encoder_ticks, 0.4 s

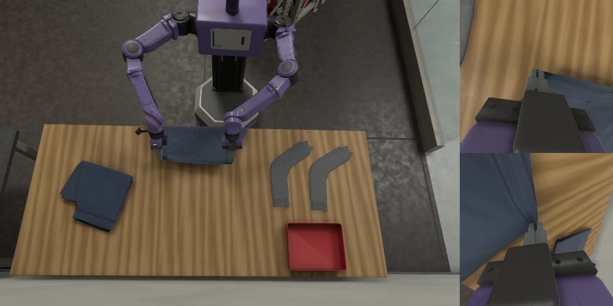R joints 99 49 71 78 -83 -60 -40, 697 -322 872, 53 1 -85, 85 1 53, 5. L joints 100 10 68 67 -89 -69 90, 701 31 884, 60 3 -80, 5 -100 0, 3. Torso joints 669. Base. Camera 1152 -14 2274, -33 2 -94, -3 100 4
3173,2610,2854,2937,1102,1371,1588,5,3189,2159,2820,2813,1030,1266,3071,3,669,0,0,2048

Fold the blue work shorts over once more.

3166,2599,2855,2920,1106,1374,1580,4,3181,2152,2821,2794,1033,1269,3058,0,669,15,0,2049
